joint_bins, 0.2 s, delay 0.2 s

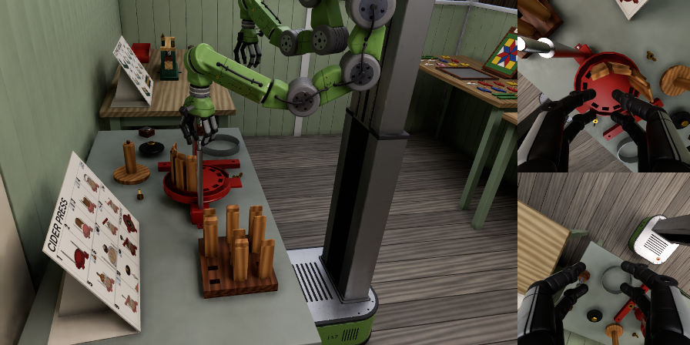R joints 62 -27 91 54 107 163 -77, 258 -531 332, 0 0 -100, -53 85 0, 50, tips 18 -33 147, 18 33 147, -18 33 146, -18 -32 146. L joints -15 -1 47 66 127 141 -79, 517 71 240, 4 -4 -100, 77 -64 6, 22, tips 18 19 147, 18 -19 147, -18 -19 147, -18 19 146. Torso joints 819. Base. Camera 591 1223 765, -20 -85 -48, -98 20 6

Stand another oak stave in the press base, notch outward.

128 128 128 128 128 128 128 101 128 128 128 128 128 128 128 128 128 128 128 128 154 104 144 130 132 120 61 44 128 128 128 128 128 128 128 128 128 128 128 128 128 128 128 128
